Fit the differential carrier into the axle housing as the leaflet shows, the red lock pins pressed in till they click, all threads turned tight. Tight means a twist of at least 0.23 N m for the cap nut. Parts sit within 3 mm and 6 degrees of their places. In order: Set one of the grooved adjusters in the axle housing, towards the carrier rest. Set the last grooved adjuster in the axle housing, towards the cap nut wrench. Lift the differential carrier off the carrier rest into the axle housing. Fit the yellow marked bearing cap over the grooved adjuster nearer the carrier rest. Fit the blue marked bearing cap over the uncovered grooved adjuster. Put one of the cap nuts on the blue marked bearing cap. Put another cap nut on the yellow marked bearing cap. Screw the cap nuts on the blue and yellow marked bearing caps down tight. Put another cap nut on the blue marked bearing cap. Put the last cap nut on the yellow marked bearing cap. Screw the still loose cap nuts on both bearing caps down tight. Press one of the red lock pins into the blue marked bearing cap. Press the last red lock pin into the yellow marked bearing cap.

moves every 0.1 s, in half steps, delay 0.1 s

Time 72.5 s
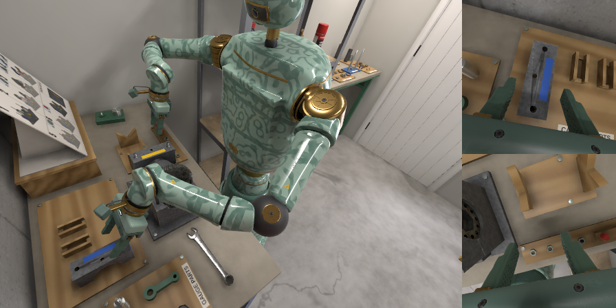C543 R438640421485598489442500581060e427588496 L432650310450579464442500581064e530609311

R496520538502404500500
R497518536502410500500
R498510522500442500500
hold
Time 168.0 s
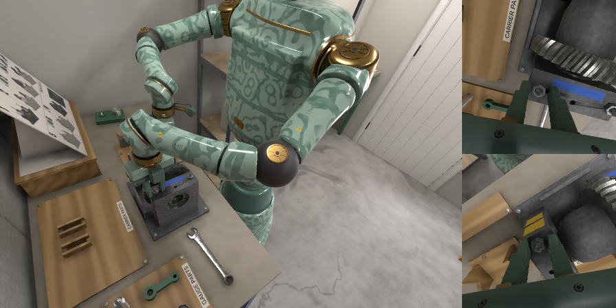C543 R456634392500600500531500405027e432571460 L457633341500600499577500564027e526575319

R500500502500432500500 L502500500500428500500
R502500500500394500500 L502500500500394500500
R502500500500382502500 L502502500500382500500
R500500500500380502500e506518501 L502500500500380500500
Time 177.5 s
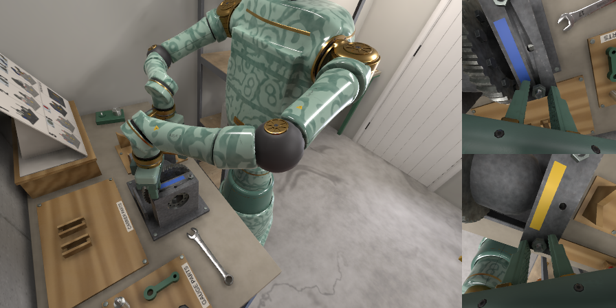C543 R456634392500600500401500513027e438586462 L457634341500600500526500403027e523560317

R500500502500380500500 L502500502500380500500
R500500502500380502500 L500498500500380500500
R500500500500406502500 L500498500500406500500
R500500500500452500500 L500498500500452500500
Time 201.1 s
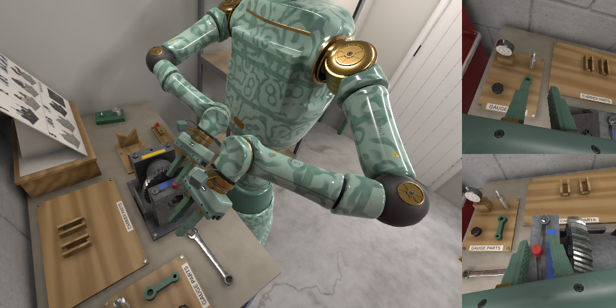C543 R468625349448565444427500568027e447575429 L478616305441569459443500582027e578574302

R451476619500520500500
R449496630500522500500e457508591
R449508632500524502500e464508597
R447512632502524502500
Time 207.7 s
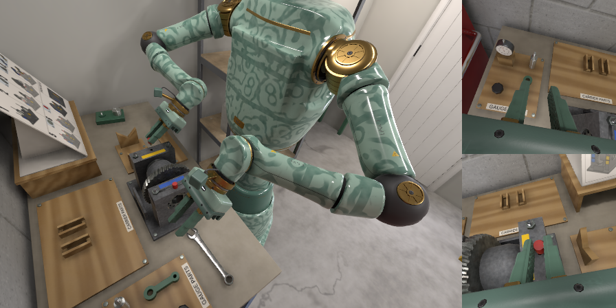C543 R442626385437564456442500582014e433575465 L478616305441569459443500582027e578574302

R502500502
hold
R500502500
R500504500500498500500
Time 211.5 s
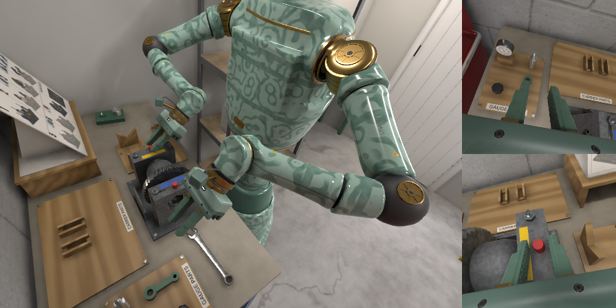C543 R442632385438564455442500581027e433577466 L478616305441569459443500582027e578574302

R451428531502500498500e472436547
R421442547503500496500
R402464560503500495500
R397480565503500495500
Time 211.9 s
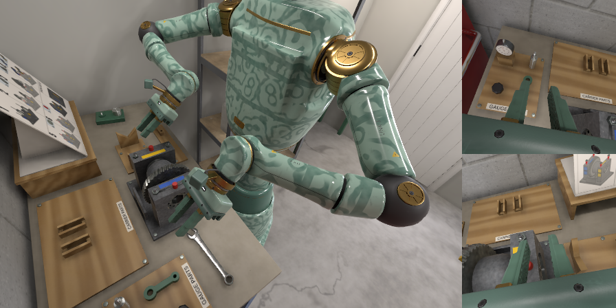C543 R430619392439566456442500581027e429564480 L478616305441569459443500582027e579574302

R404488562503500495500
R416492554503500496500
R434494542502500498500
R451496529502502498500
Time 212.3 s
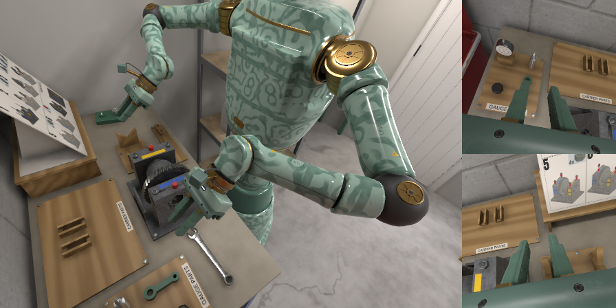C543 R411617405441569458442500581027e431557497 L478616306441569459443500582027e579574302

R474496515
R493498505
hold
hold
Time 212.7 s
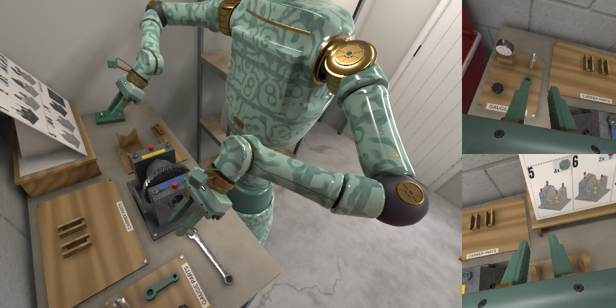C543 R406616407441570459442500582027e431556499 L478616306441569459443500582027e578574302

hold
hold
hold
hold
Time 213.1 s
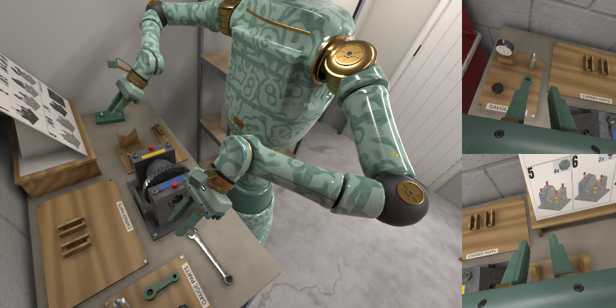C543 R406616407441570459442500582027e431556499 L478616306441569459443500582027e578574302

hold
hold
hold
hold
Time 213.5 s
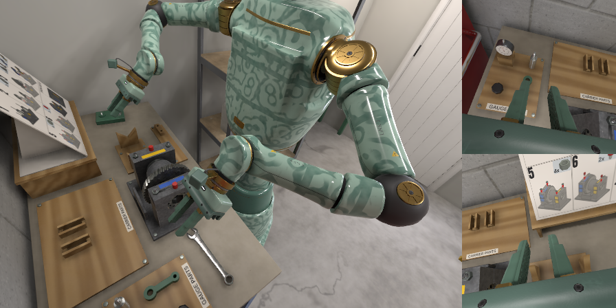C543 R406616407441570459442500582027e431556499 L478616306441569459443500582027e578574302

done
